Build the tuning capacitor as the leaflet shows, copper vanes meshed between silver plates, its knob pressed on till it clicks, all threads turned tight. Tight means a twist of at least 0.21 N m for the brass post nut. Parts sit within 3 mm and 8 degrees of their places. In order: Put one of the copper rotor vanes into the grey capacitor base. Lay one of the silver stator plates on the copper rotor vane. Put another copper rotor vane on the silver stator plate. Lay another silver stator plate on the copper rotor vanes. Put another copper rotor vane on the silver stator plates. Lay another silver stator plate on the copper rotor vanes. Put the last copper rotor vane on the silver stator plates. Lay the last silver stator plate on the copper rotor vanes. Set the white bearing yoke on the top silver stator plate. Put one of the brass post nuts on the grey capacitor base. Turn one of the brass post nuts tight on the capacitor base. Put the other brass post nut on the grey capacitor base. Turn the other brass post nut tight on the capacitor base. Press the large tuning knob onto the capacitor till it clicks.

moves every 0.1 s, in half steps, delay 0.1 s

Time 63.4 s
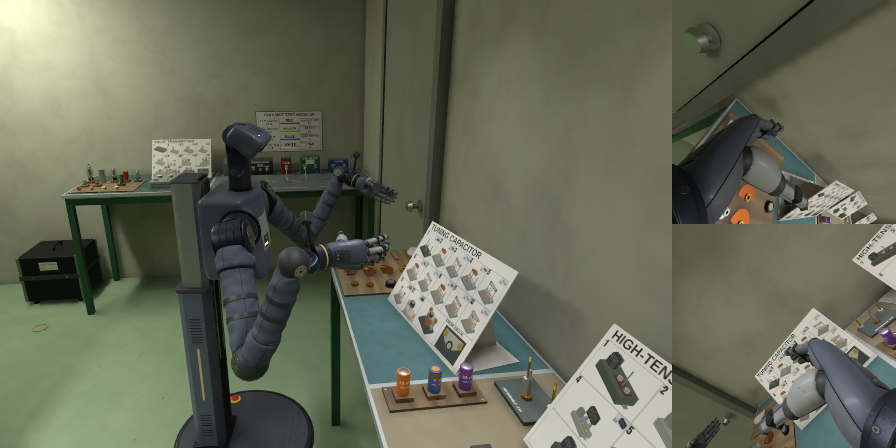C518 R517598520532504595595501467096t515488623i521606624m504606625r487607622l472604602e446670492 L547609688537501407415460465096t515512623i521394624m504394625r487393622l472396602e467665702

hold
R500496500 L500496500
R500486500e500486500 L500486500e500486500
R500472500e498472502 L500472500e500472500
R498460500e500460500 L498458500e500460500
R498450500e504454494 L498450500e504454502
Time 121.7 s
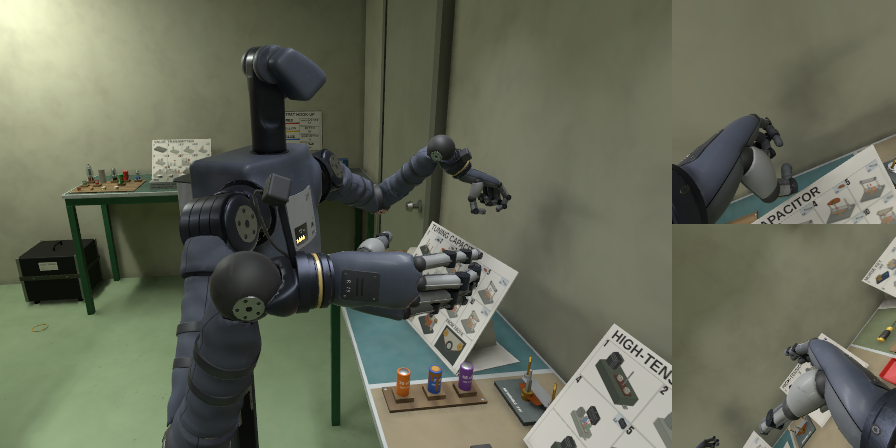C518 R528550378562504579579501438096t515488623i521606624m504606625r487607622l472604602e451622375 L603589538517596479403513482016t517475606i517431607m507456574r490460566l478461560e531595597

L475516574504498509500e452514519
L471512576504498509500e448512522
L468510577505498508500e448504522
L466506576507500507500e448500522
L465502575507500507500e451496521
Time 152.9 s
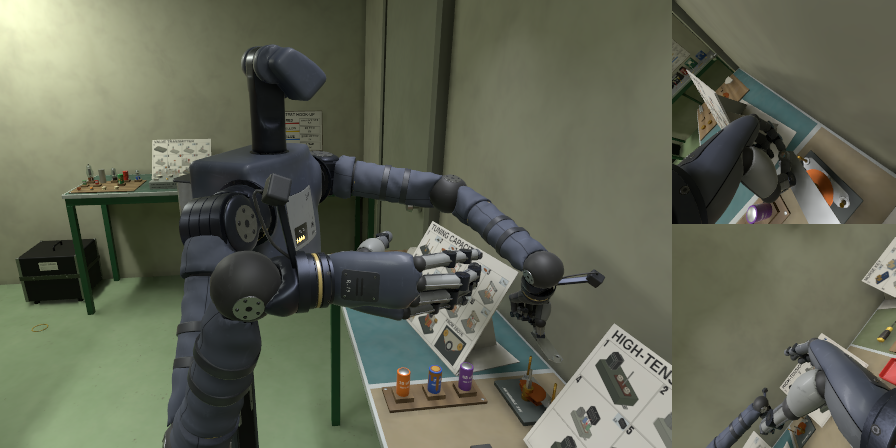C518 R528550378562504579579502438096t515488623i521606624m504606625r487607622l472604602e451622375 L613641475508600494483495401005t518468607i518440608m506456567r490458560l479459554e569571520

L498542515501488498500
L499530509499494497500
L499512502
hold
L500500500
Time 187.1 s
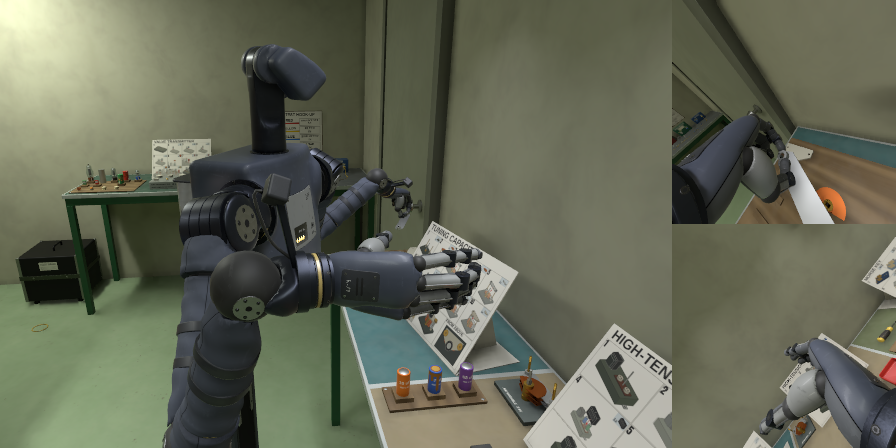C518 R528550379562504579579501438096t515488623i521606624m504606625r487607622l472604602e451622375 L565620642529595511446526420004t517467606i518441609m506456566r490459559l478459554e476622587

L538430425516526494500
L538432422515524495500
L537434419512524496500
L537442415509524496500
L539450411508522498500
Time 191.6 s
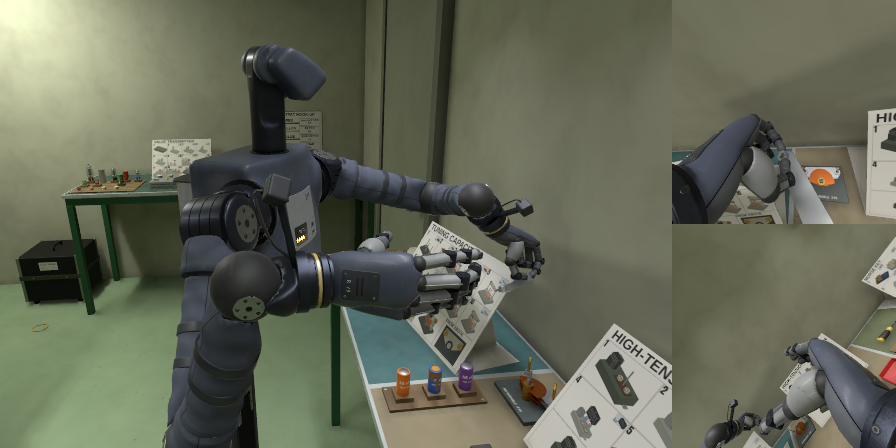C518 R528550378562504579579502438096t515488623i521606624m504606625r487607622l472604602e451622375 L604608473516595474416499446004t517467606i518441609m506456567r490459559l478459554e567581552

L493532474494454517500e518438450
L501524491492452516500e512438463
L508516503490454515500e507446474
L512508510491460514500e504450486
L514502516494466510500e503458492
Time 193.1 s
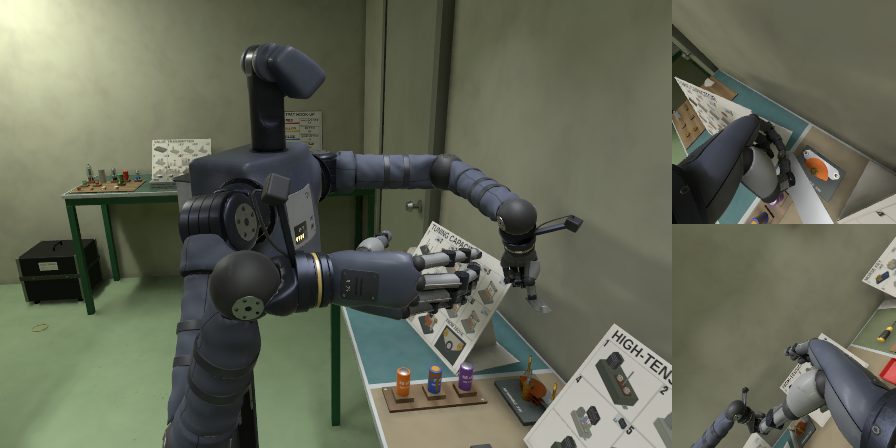C518 R527550379562504579579501438096t515488623i521606624m504606625r487607622l472604602e451622375 L607617472513596474466480408004t517467606i518441609m506456567r490459559l478459554e571560537

L525598513523474505500e494546435
L519590515520474506500e491544435
L512576515516476505500
L504562512508482503500
L499552509502490501500
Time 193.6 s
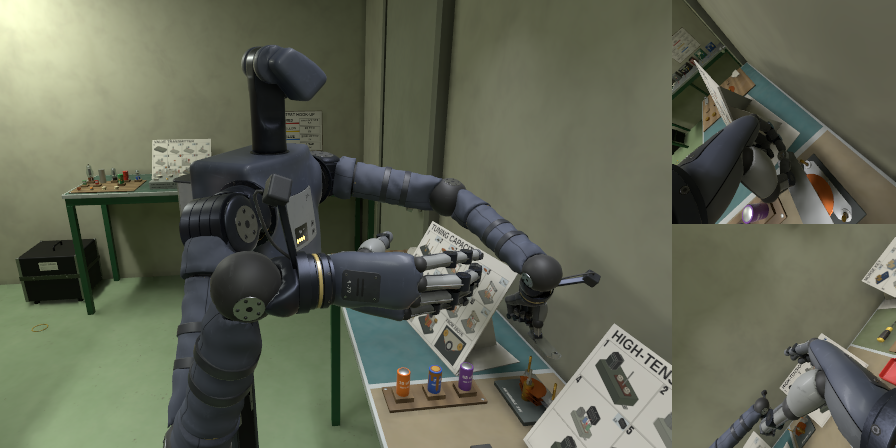C518 R528550378562504579579502438096t515488623i521606624m504606625r487607622l472604602e452622375 L613643477510599496491497400004t517467606i518441609m506456567r490459559l478459554e570572522

L500530504499496502500
L502514501
hold
L498500499
hold
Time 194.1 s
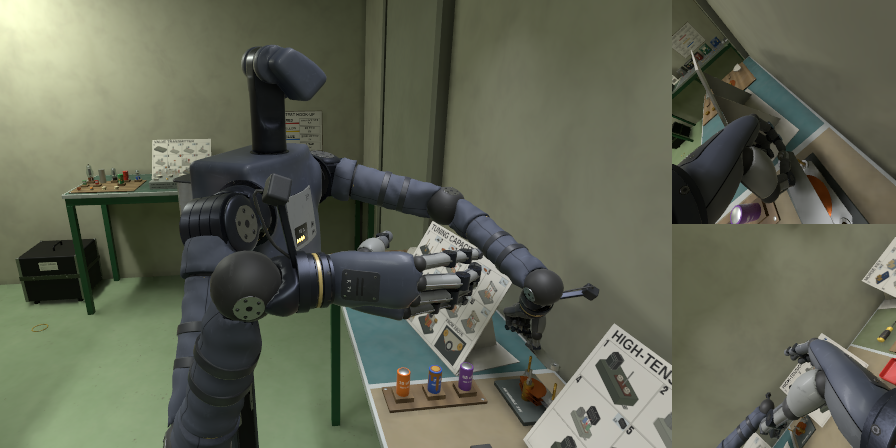C518 R528550379562504579579501438096t515488623i521606624m504606625r487607622l472604602e452622375 L613649478510599496494496400004t517467606i518441609m506456567r490459559l478459554e568577519

hold
hold
hold
L503514499504496498500
L506530499506492494500
L504538498505494496500
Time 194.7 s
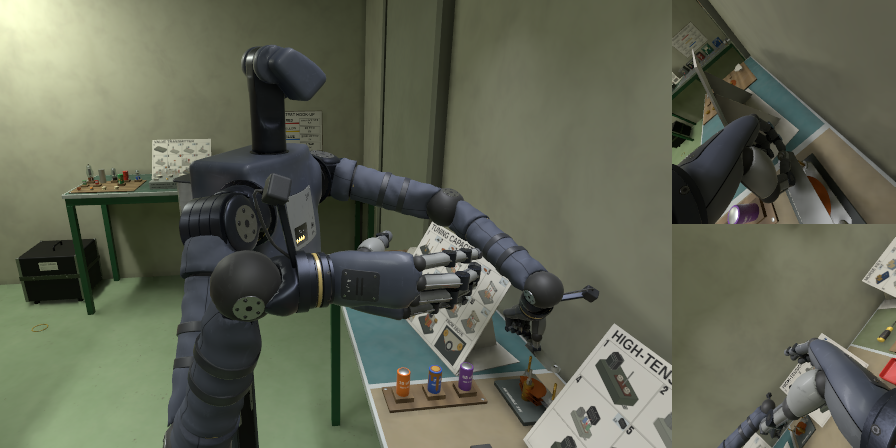C518 R528550379562504579579501438096t515488623i521606624m504606625r487607622l472604602e452622375 L613651478511599498496498400004t517467606i518441609m506456567r490459559l478459554e568578518

L503536499504496498500
L502528501
L500520500
L500510500
hold
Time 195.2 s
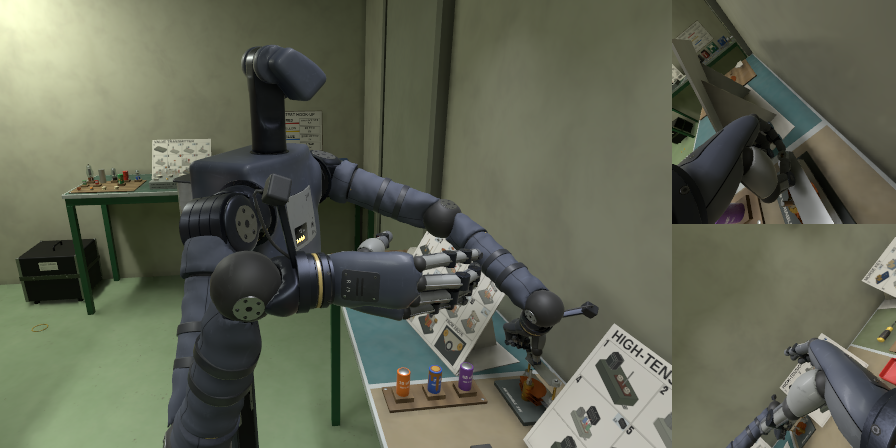C518 R528550378562504579579501438096t515488623i521606624m504606625r487607622l472604602e452622375 L614659478513599500499501400004t517467606i518441609m506456567r490459559l478459554e565583513

hold
hold
L499506502
L499514502
L498520499
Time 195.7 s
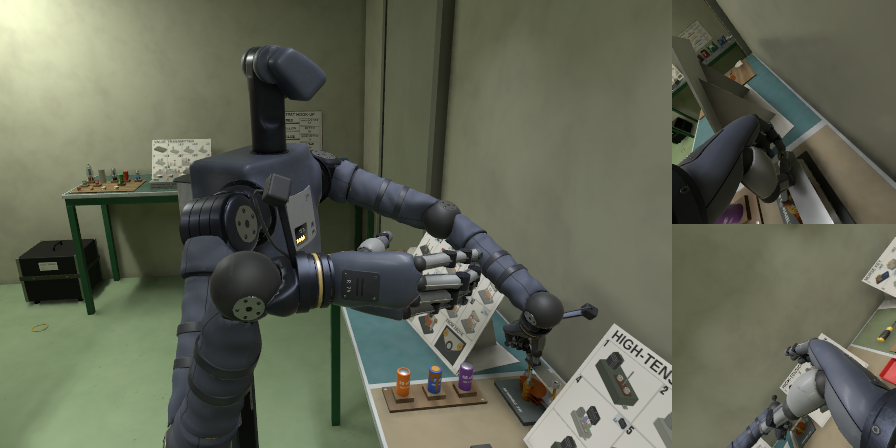C518 R528550378562504579579501438096t515488623i521606624m504606625r487607622l472604602e452622375 L614660478513599500499501400004t517467606i518441609m506456567r490459559l478459554e565584512

L498522499t500499500
L497514501
hold
hold
L501514498508502503500
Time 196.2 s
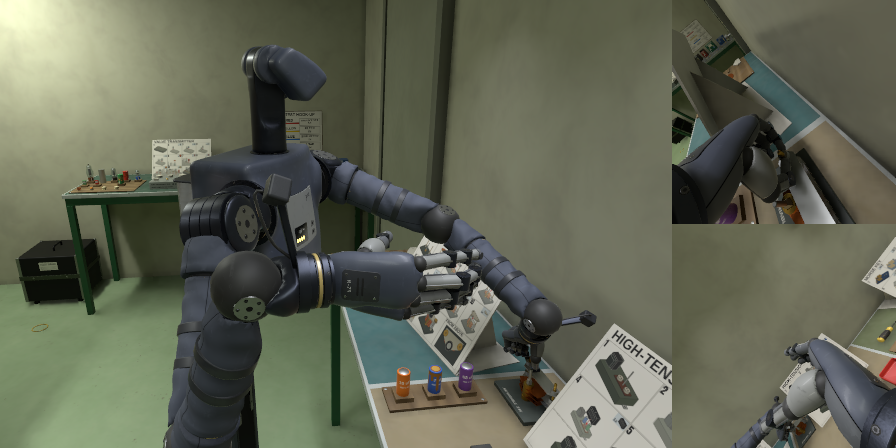C518 R528550378562504579579502438096t515488623i521606624m504606625r487607622l472604602e452622375 L614664478512599500499501400005t518468607i518441609m506456567r490459559l478459554e563586511

L501526498514502504500i501504498
L499520497510502504500t500500499i500501500
L499510497t500501500i500499500
L500504500t500503500i500498499
Lt500504500i500497499
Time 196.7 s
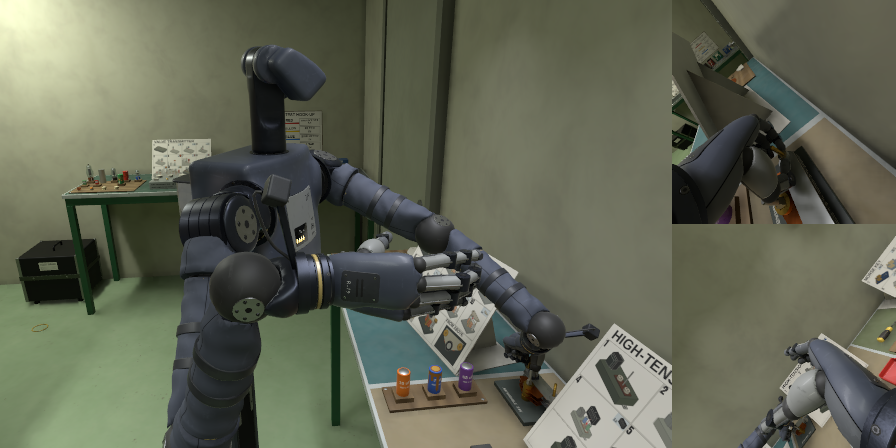C518 R528550378562504579579502438096t515488623i521606624m504606625r487607622l472604602e452622375 L614668477510599507497507400006t518468606i518439609m506455567r490459559l478459554e559590503

Lt500505501i499496500
Lt499508501i499493500m500501503r500500502l500501502
Lt499508501m500501505r500501505l501502503
Lt499507501i500497499m500500505
Lt499505501m500500504r500501503l501501502
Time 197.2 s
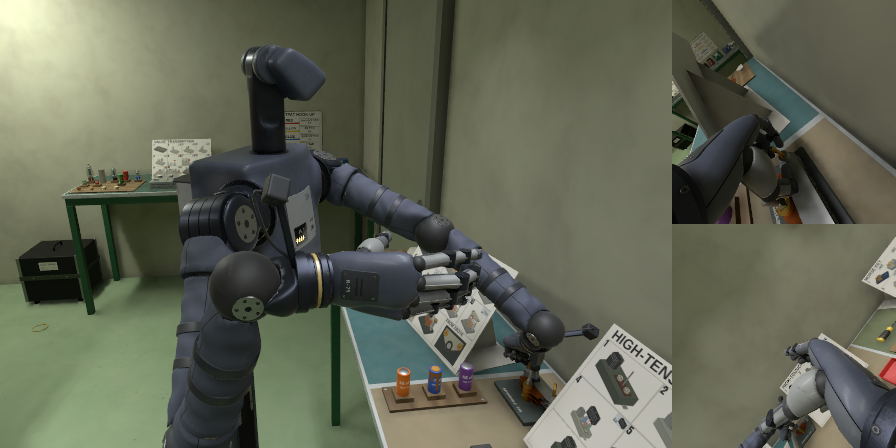C518 R527550378562504579579501438096t515488623i521606624m504606625r487607622l472604602e452622375 L614668478510599506497507400017t517476606i517432608m506457570r490459563l479461556e559590503

L500498500m500500503r500500502l500500502
L500492500t500502501
L500484500
L500476500t501496500r500500501l500500501
L499470502t501495500
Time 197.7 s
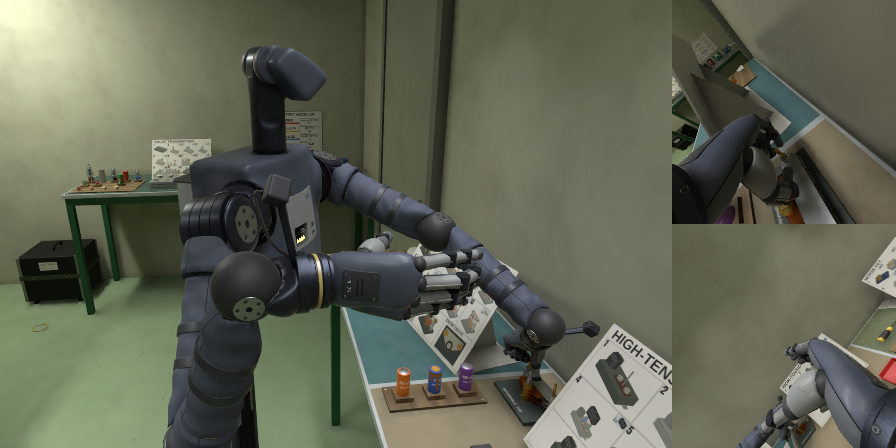C518 R528550378562504579579502438096t515488623i521606624m504606625r487607622l472604602e452622375 L614665477510599506497507400020t517479607i517432608m506456574r490460565l479461559e560589504

L499466502t500496500
L502460501
L500458500t499500500i500499500
L496462495497510505500
L492468490493522512500t500501500
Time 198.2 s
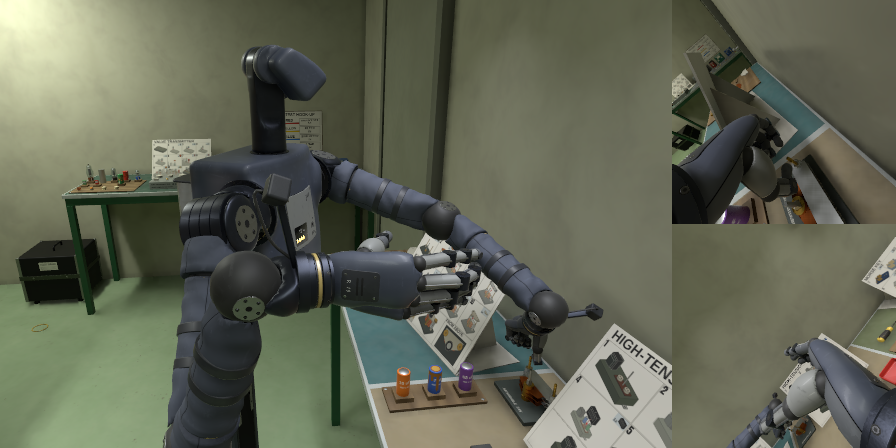C518 R528550378562504579579501438096t515488623i521606624m504606625r487607622l472604602e452622375 L614655477510599506496506400016t517475607i517431608m506456574r490460566l479461559e564583509

L489464488489528514500
L488458490484530514500
L488448490479530510500
L489436491477530507500
L491422492473528505500
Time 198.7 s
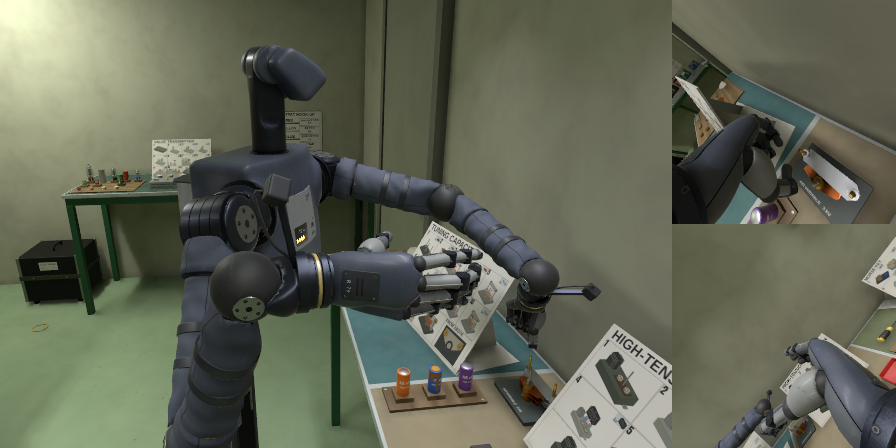C518 R528550378562504579579501438096t515488623i521606624m504606625r487607622l472604602e452622375 L610643474499600491470491405017t517475607i517431608m506456574r490460566l479461559e569576522

L490414496471524501500
L493404500469522497500e507454575
L494396501468520494500e500454578
L494392501468518491500e495460575
L496394502469516490500e492466568
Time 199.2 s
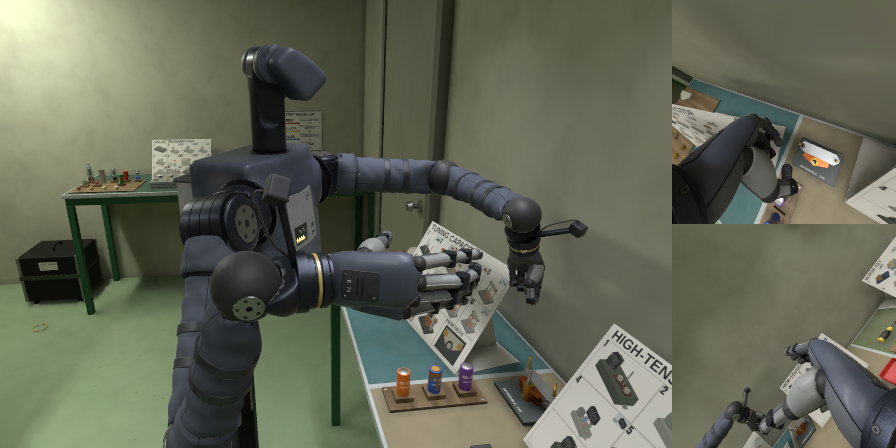C518 R528550378562504579579501438096t515488623i521606624m504606625r487607622l472604602e452622375 L608617472497593464449468420017t517475607i517431608m506456574r490460566l479461559e571564543

L496402502470512491500e489472562
L496418502475510491500e490480546
L499452502484506495500e492490531
L500486500
L501498498
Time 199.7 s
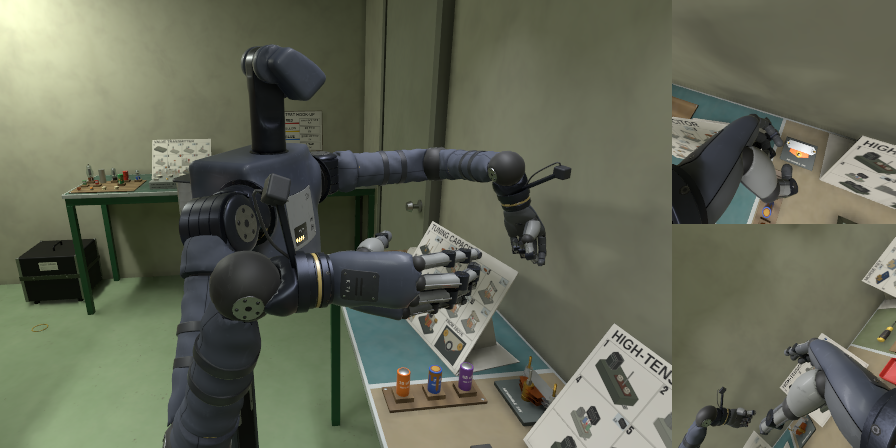C518 R527550379562504579579501438096t515488623i521606624m504606625r487607622l472604602e452622375 L607597472500584445440456433017t517475607i517431608m506456574r490460566l479461559e569558557

hold
hold
L497500501500502500500
L496502500497504501500
L494504498496508502500e499516509
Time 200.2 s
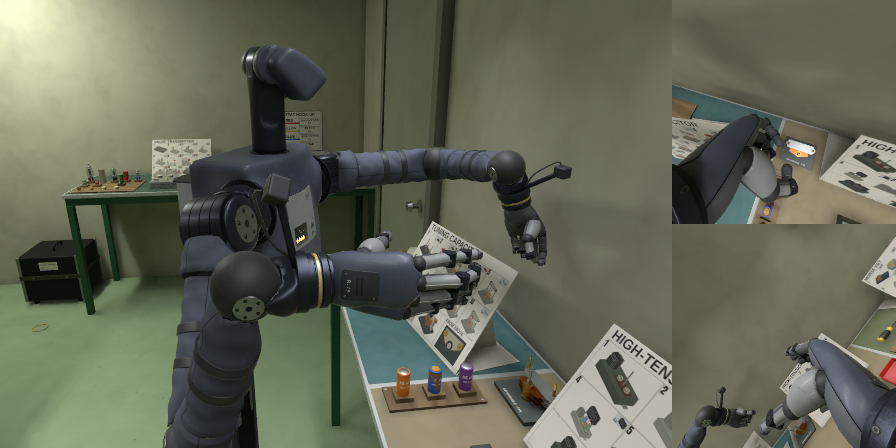C518 R528550378562504579579501438096t515488623i521606624m504606625r487607622l472604602e452622375 L607597472499584445439456434017t517475607i517431608m506456574r490460566l479461559e569558557

L491506499493512503500
L487508501491516504500e494534517
L485506505488520504500e490542527
L486504508485522502500e487550527
L487502513484524499500e482552536
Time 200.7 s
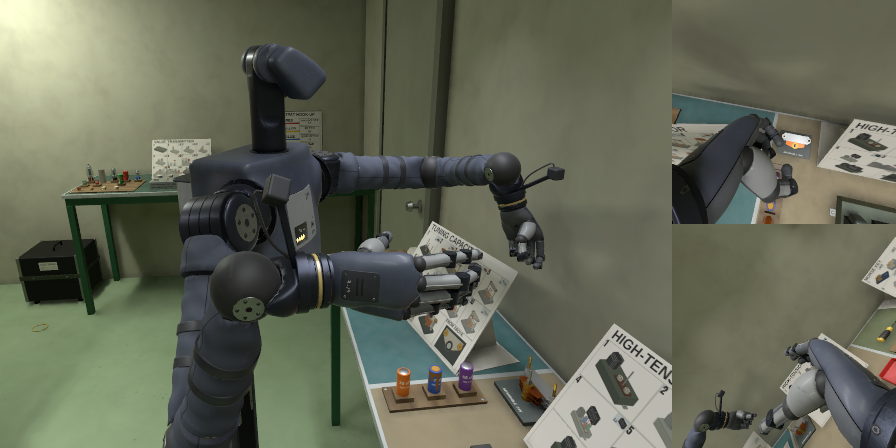C518 R528550378562504579579501438096t515488623i521606624m504606625r487607622l472604602e451622375 L604598472488578439432449447017t517475607i517431608m506456574r490460566l479461559e567565561

L488500519483524497500e477552540
L489496529483524494500e471552546
L493494538483526489500e466554547
L496492547486524484500e461554546
L497490557487522480500e455548552
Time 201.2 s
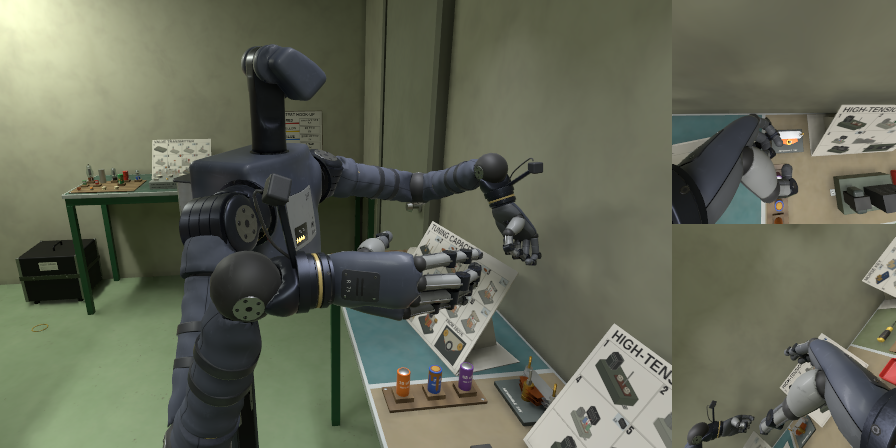C518 R528550378562504579579501438096t515488623i521606624m504606625r487607622l472604602e452622375 L601597477478570432421447470017t517475607i517431608m506456574r490460566l479461559e560579572

L499486566490522475500e449538558
L500484571495520471500e446532556
L500482575499518468500e444526555
L496480578504518464500e442518554
L494478577510518461500e444510552
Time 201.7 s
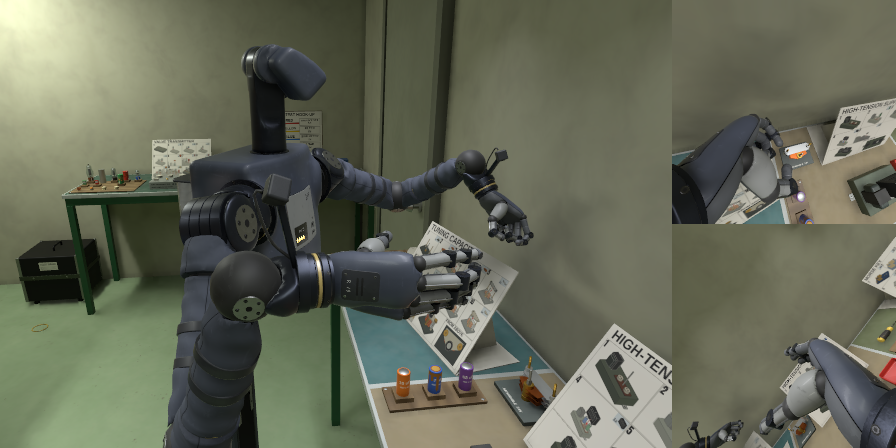C518 R528550379562504579579501438096t515488623i521606624m504606625r487607622l472604602e452622375 L601593498484572432405470492017t517475607i517431608m506456574r490460566l479461559e546589587

L492474576515516462500e446502548
L491472570517516461500e448494545
L489470562522516462500e453488541
L488470556525516464500e459484535
L487470546524516466500e464480531
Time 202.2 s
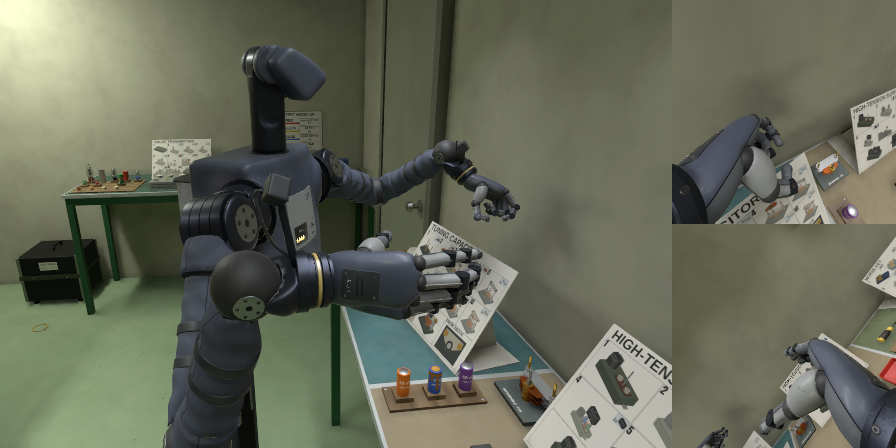C518 R528550379562504579579501438096t515488623i521606624m504606625r487607622l472604602e452622375 L599586517503584447400507506017t517475607i517431608m506456574r490460566l479461559e532589600

L488470537525516468500
L486472529525514471500
L488474523523512474500e476480520
L489480517520512480500e480478516
L491482511518510483500e487480513
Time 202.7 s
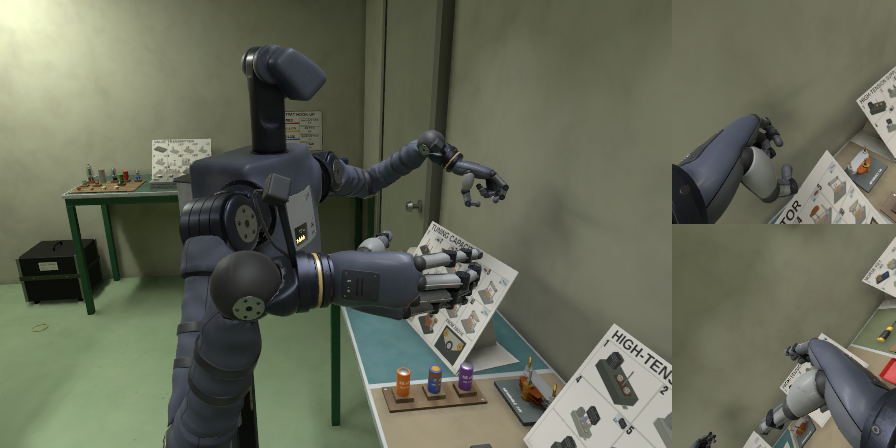C518 R528550378562504579579501438096t515488623i521606624m504606625r487607622l472604602e452622375 L596579527521591465408530523017t517475607i517431608m506456574r490460566l479461559e523584606

L493486507513508487500e493486507
L497490505508504491500e494492506
Le496496502
hold
L500500500500502500500
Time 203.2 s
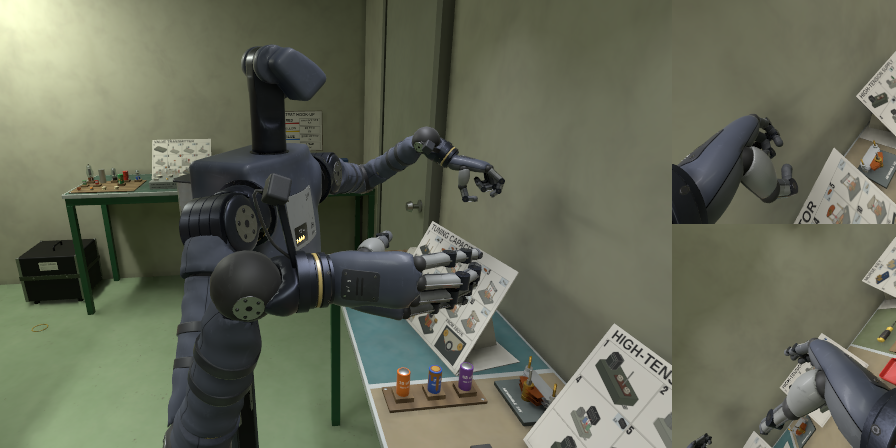C518 R528550378562504579579501438096t515488623i521606624m504606625r487607622l472604602e452622375 L595576529528592472412536530017t517475607i517431608m506456574r490460566l479461559e521580608

hold
hold
L488510530506494499500
L475520565513490499500
L469526590515488498500
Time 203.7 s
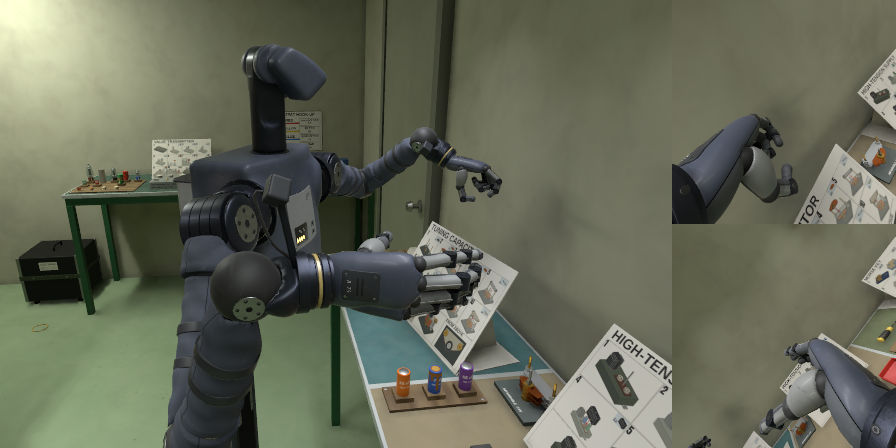C518 R528550378562504579579502438096t515488623i521606624m504606625r487607622l472604602e452622375 L594578533529593476411536530017t517475607i517431608m506456574r490460566l479461559e520584608

L466528599518488497500
L465530601519486496500
L466530599519486496500
L466530599519486496500
L466532602520486494500
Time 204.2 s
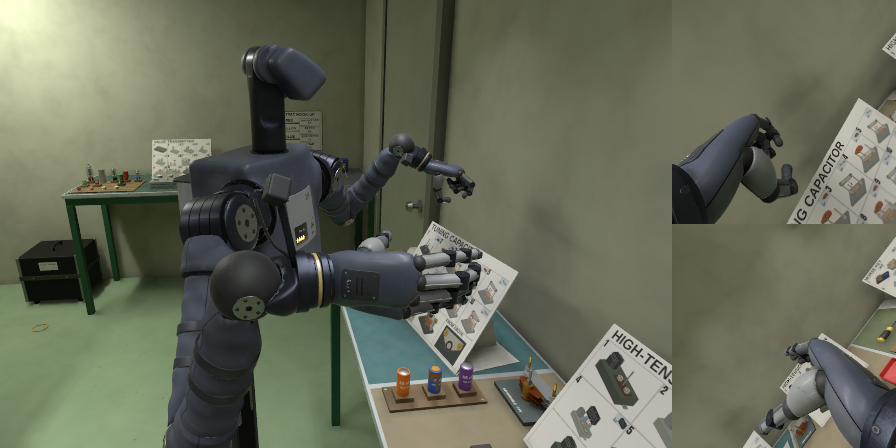C518 R528550379562504579579501438096t515488623i521606624m504606625r487607622l472604602e452622375 L586585557534594492410535525017t517475607i517431608m506456574r490460566l479461559e505606602

L466532602520486494500
L466532602518486495500
L467534600518486495500
L470540597515486495500
L472548593511486498500
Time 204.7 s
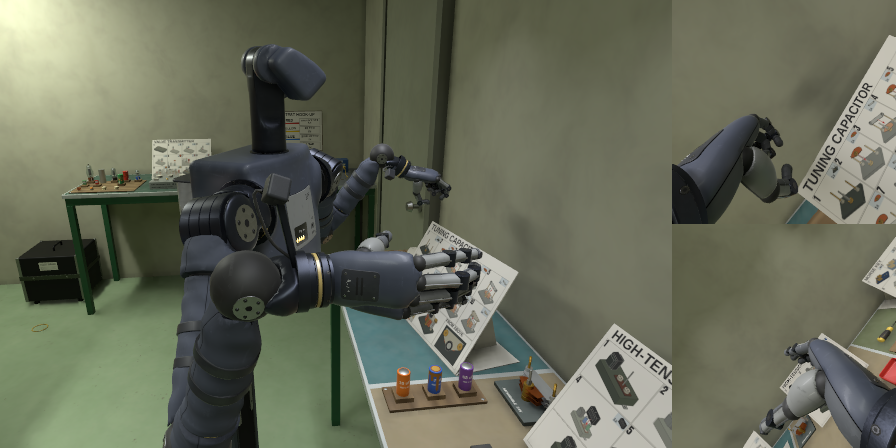C518 R528550379562504579579501438096t515488623i521606624m504606625r487607622l472604602e452622375 L576593585539591512409536519017t517475607i517431608m506456574r490460566l479461559e486618593

L474558590506486502500
L478568583504484505500
L481576578501484506500
L486582571495484508500
L487588565491484511500
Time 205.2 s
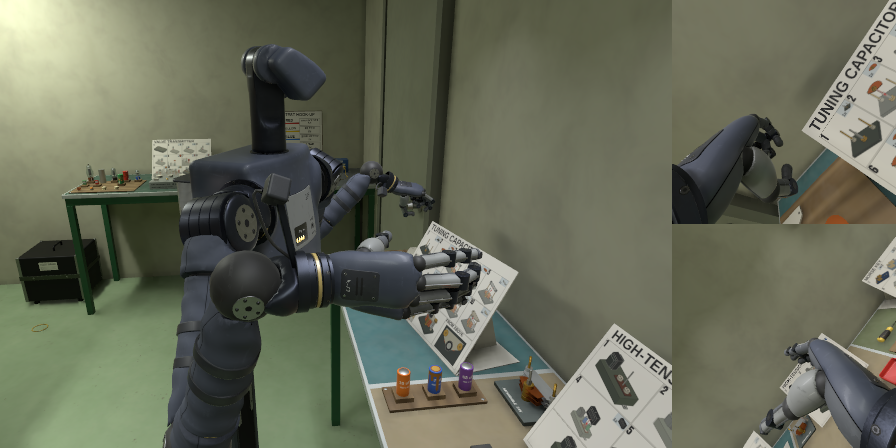C518 R528550379562504579579501438096t515488623i521606624m504606625r487607622l472604602e452622375 L569610609535591522406534508017t517475607i517431608m506456574r490460566l479461559e473624584

L490592560491484514500
L492594557490484515500
L494596555489484514500
L494596555489484514500
L492596554490484515500
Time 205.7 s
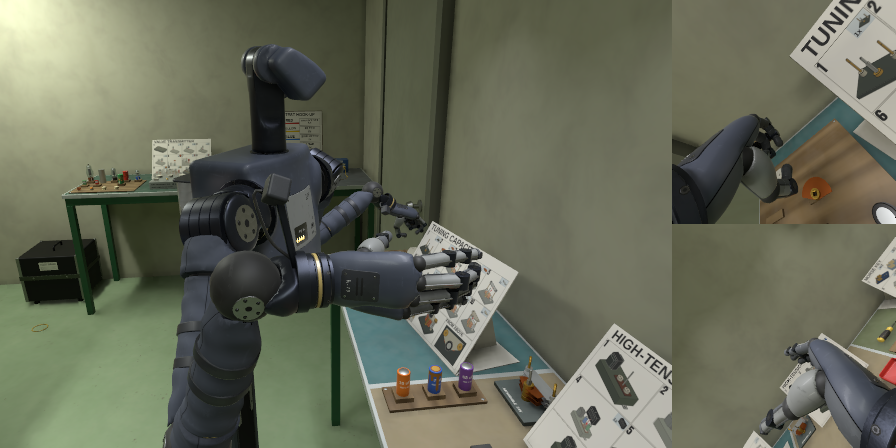C518 R528550379562504579579501438096t515488623i521606624m504606625r487607622l472604602e452622375 L566636626520596516403522491017t517475607i517431608m506456574r490460566l479461559e471626581

L493594552493484515500
L494588546494486513500
L494580539495488511500
L496568526497492508500
L499554513498496503500
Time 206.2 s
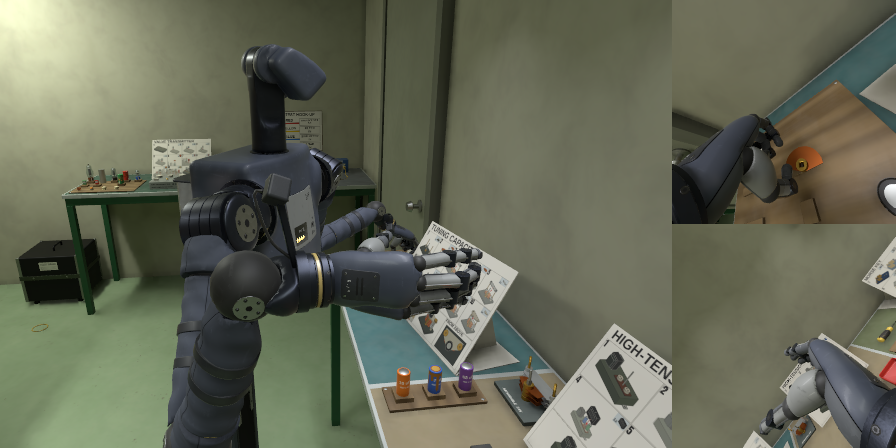C518 R528550379562504579579501438096t515488623i521606624m504606625r487607622l472604602e452622375 L563663639505599510403507476017t517475607i517431608m506456574r490460566l479461559e476627582

L500534504
L499514502
hold
hold
L501512498500498500500
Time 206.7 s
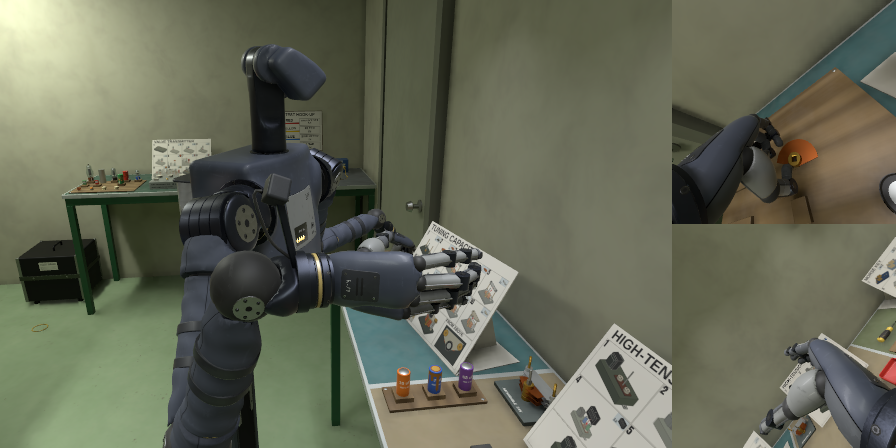C518 R528550379562504579579501438096t515488623i521606624m504606625r487607622l472604602e452622375 L563669641504599510403506475017t517475607i517431608m506456574r490460566l479461559e478627581

L501526498500496500500
L498532499
L498530499
L500522500
L500514500
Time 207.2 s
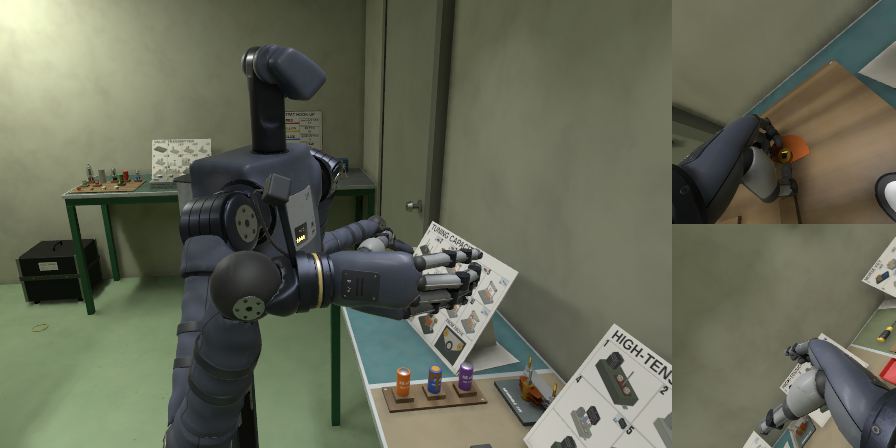C518 R528550379562504579579501438096t515488623i521606624m504606625r487607622l472604602e452622375 L563676640504599509404506474017t517475607i517431608m506456574r490460566l479461559e478629579

L500506500
hold
hold
Lt501496500i500503501
Lt501495500i500504501
Li500504501
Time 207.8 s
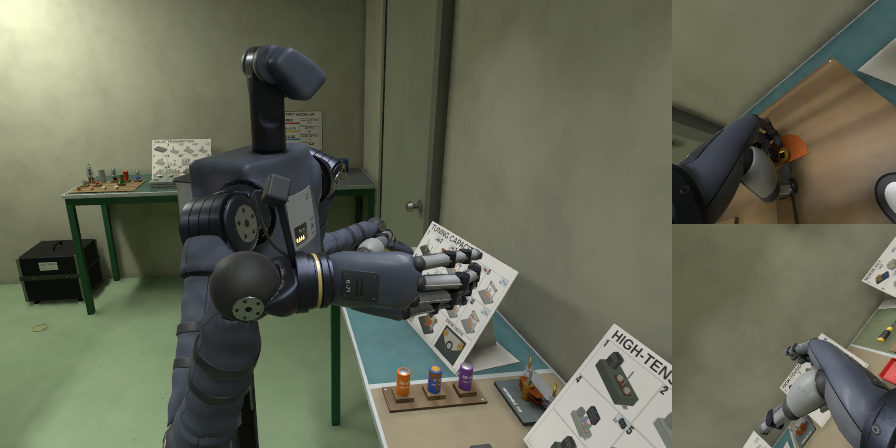C518 R528550378562504579579501438096t515488623i521606624m504606625r487607622l472604602e452622375 L563676640504599510404507474014t517474607i517433607m506456574r490460566l479461559e479629579

Lt500499500i500505501
Lt500503499i501505500
Li501505500
Lt500500499i500501500
Lt500496499i500501499m500500499r500500499
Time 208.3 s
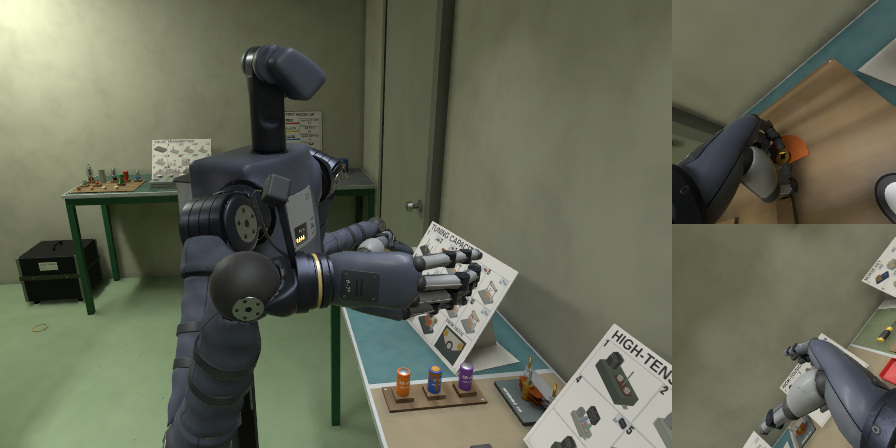C518 R528550378562504579579502438096t515488623i521606624m504606625r487607622l472604602e452622375 L564676640504599510404507474012t517475606i518439607m506456574r490460566l479461559e479629579

Lt500493499i500503499m500500497r500500497l501499498
Lt500494498i501505498
Lm500500497r500500497l501499497
L499500502t500495498i501506498m500500497r500500497
L499494502m500500497r500500497l500500498
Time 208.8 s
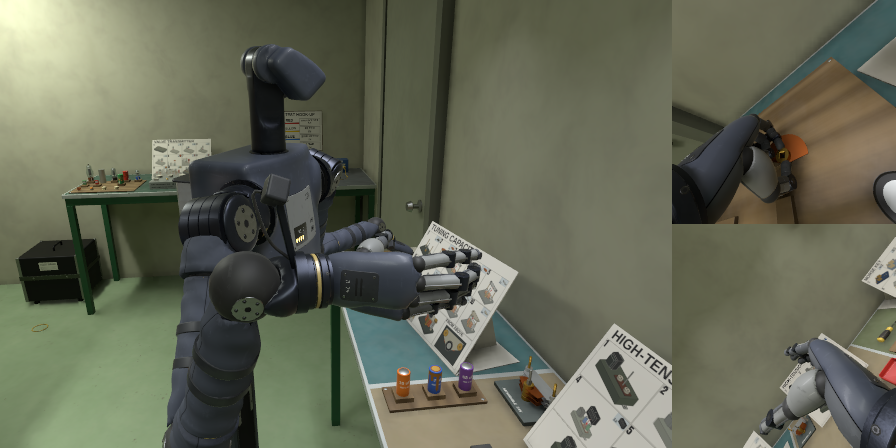C518 R527550378562504579579501438096t515488623i521606624m504606625r487607622l472604602e452622375 L563676640504599510404507474009t518471606i518438607m507456570r490460563l479460557e479629579

L501484503t500496498i501505498m500500497r500500497l500500498e501502498
L502476501t500499499i501504499m500500497r500500497l500500498
L501472498m500500497r500499498l500499498
L498472499
L500482500i500505498r499498499
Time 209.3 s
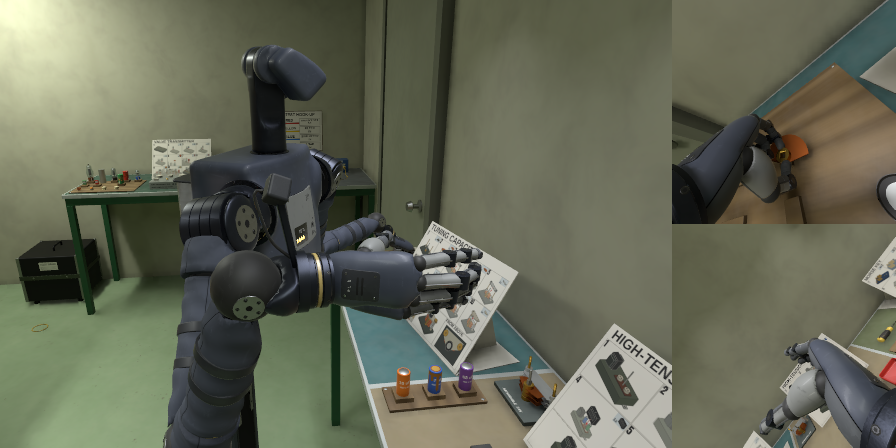C518 R528550379562504579579501438096t515488623i521606624m504606625r487607622l472604602e452622375 L563671640504599510404506474009t518471607i518438608m507456566r490459559l479460553e478629579

Lt500498498i500506497m500499499
Lt500497498r500499498l500499499
Lt500496498i501506497m500499499r500499498l500499498
L501494498m500500499
L506474494501500498500
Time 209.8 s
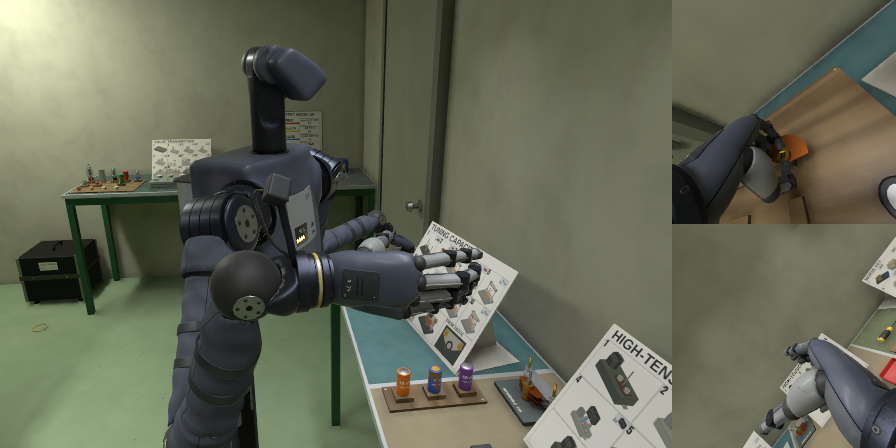C518 R528550379562504579579501438096t515488623i521606624m504606625r487607622l472604602e452622375 L563670640504599510404506474009t518471607i518438608m507455564r490458557l478458552e478628580

L516450489499500497500t500497498i501505498m500500499
L530434479499500494500
L544424468498502492500
L551418461499502490500t499498498
L554414459498502489500
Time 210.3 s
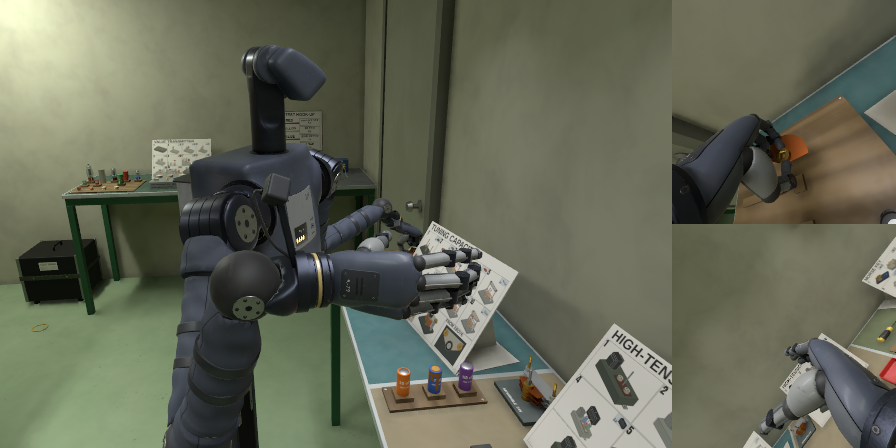C518 R528550379562504579579501438096t515488623i521606624m504606625r487607622l472604602e452622375 L571654635509599509404511474009t518470607i518438608m507455563r490457556l478458551e480628582

L557416458498502489500i501504498
L558416456498502489500m500500501
L557416455498502489500l500500501
L558416454498502489500r500500501
L555420447498502489500
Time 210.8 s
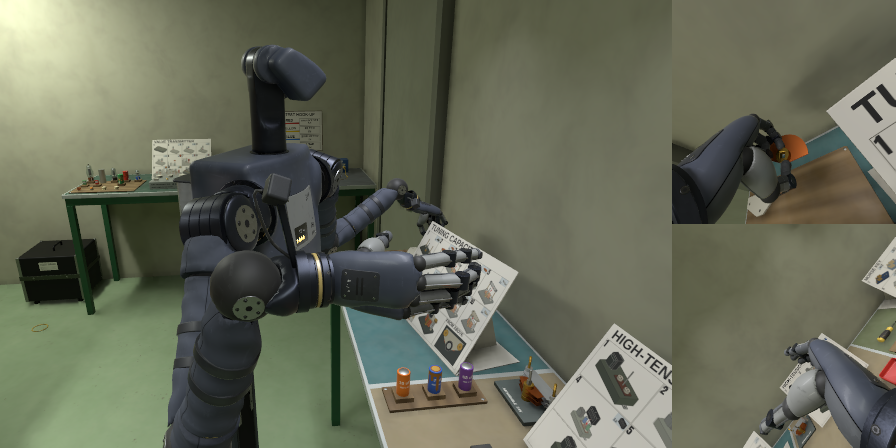C518 R528550379562504579579501438096t515488623i521606624m504606625r487607622l472604602e452622375 L587631623519598507405521476009t517470607i518438608m507455564r490457556l478458551e490626585

L552424440498502489500
L547430430498502489500
L543436421498502489500e548498492
L538448410496502491500
L532456404498500492500
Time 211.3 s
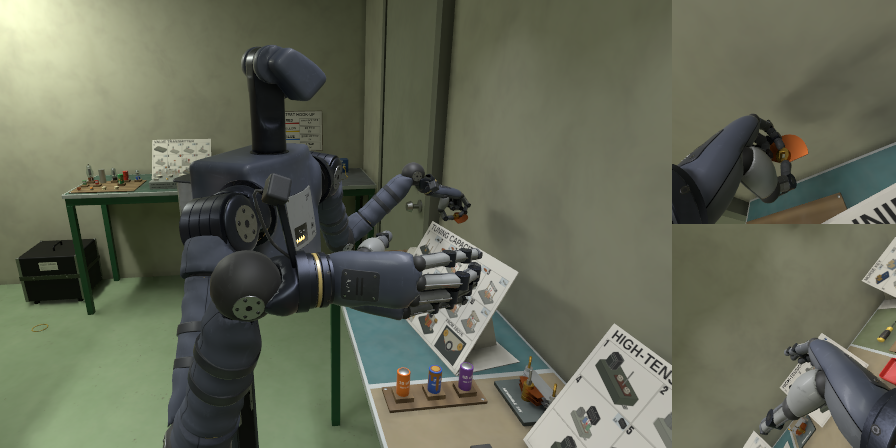C518 R528550379562504579579501438096t515488623i521606624m504606625r487607622l472604602e452622375 L601612604529596505407529477009t517470607i518438608m507455564r490457557l478458552e503624586

L525464397498500492500
L520472394498502492500
L516478392497502493500
L515482391497502493500
L515486391496502495500
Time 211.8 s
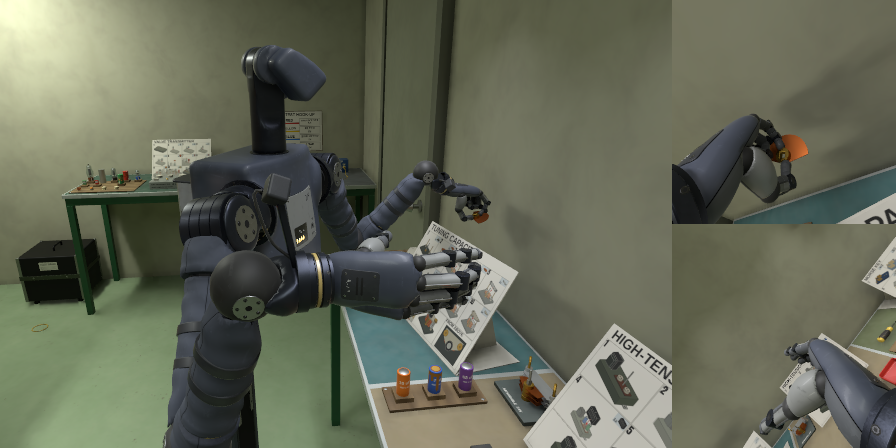C518 R528550379562504579579501438096t515488623i521606624m504606625r487607622l472604602e452622375 L607604579535594504409535477009t517470607i518438608m507455564r490457557l478458552e513625581

L515486391496502495500
L513486390496502495500
L513486390495504497500
L515488391495506497500
L515490391495506497500
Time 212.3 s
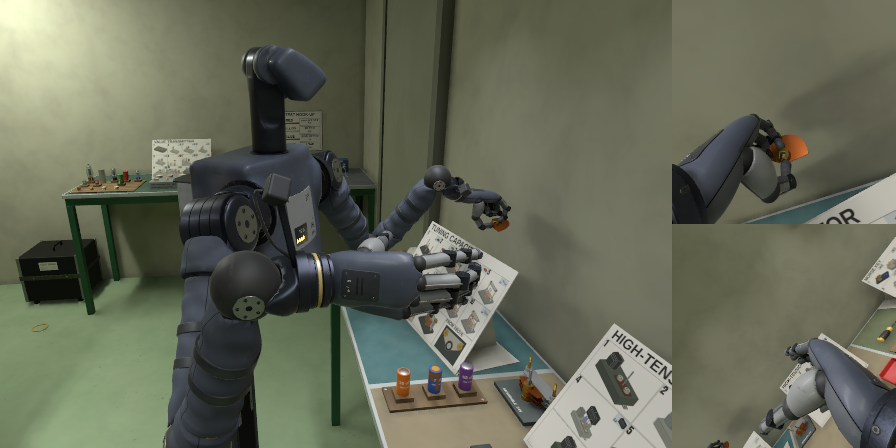C518 R528550379562504579579501438096t515488623i521606624m504606625r487607622l472604602e452622375 L611600549539592500410538477009t517470607i518438608m507455564r490457557l478458552e525626570

L513490393494504498500
L513490393494504498500
L515492391494506498500
L513494390494506498500
L513498390494506498500
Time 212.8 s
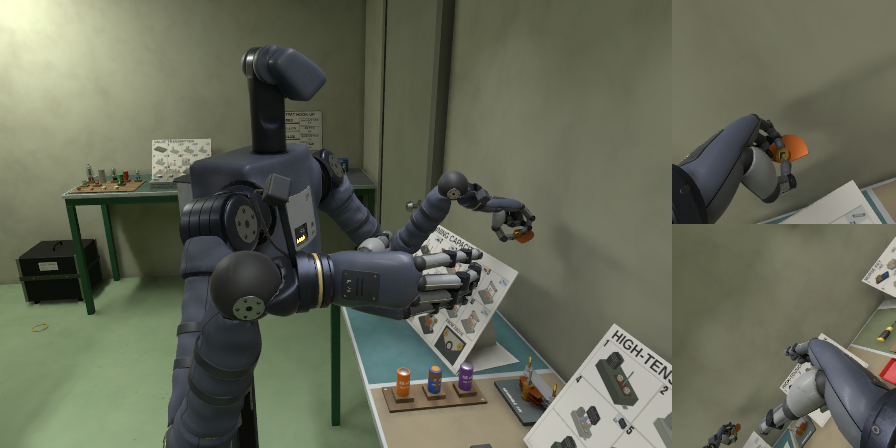C518 R528550379562504579579502438096t515488623i521606624m504606625r487607622l472604602e452622375 L616598516541591493410539479009t517470607i518438608m507455564r490457557l478458552e536625553

L510508390493504500500
L505524394492500505500
L500538398492496509500e505496447
L496558410493492512500e514488478
L491574424495490516500e512490489
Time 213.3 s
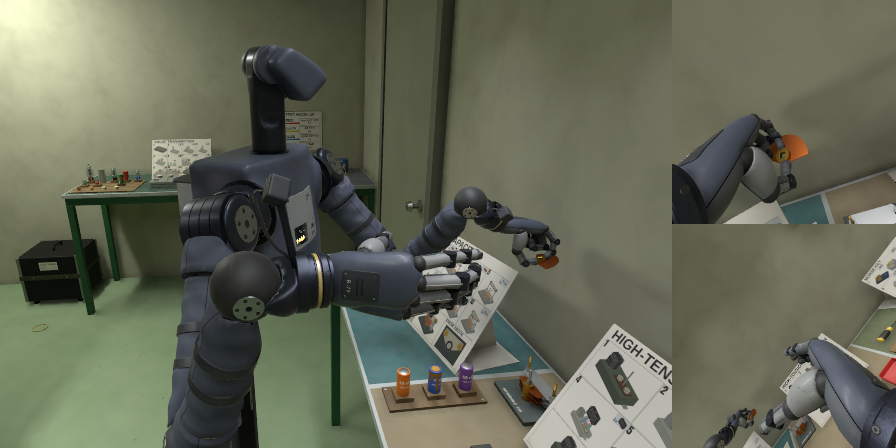C518 R528550378562504579579502438096t515488623i521606624m504606625r487607622l472604602e452622375 L618604486537592487409533477009t517470607i518438608m507455564r490457557l478458552e541624534

L488588440495486518500e508492491
L483594449496484521500e509492494
L482598458498484522500e497500482
L481598462498484522500e482510465
L482594465499484521500e478514460
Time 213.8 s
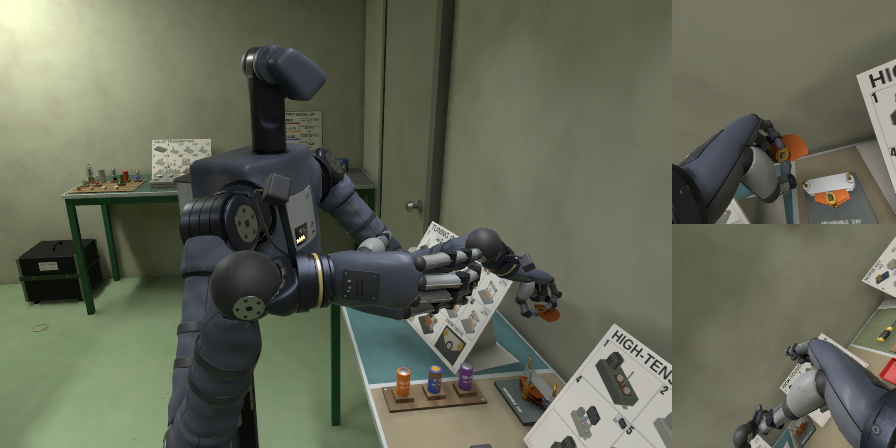C518 R528550379562504579579502438096t515488623i521606624m504606625r487607622l472604602e452622375 L613629472521597488408516463009t517470607i518438608m507455564r490457557l478458552e543623531

L483586470501486517500
L488570481501492510500
L495554490498496506500
L498532496
L500514500
